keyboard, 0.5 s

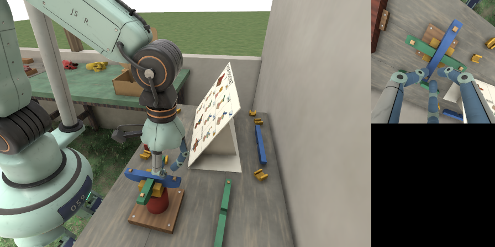R -58 349 313, -4 100 -2, 25 3 97, 21, tips 0 -18 147, 16 9 147, -16 9 147. Base. Camera 527, -1 57 82, 100 3 0

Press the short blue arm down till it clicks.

> a32 f6 w3 l1 x19 thumb 0 8 0 index -8 -4 0 middle 6 -4 0
